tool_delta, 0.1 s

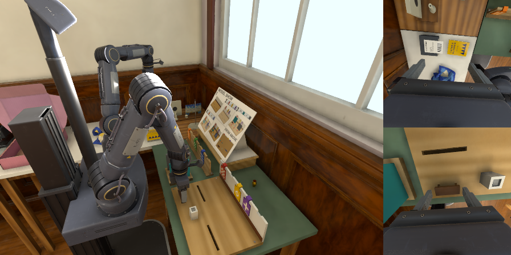R -66 680 622, 0 100 -1, 31 -1 -95, 77. L -286 396 1291, 0 100 0, 31 0 -95, 110. Base. Camera 719, -2 49 87, 100 3 0

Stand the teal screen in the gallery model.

R503490462500500500460 L500500500 B500500500
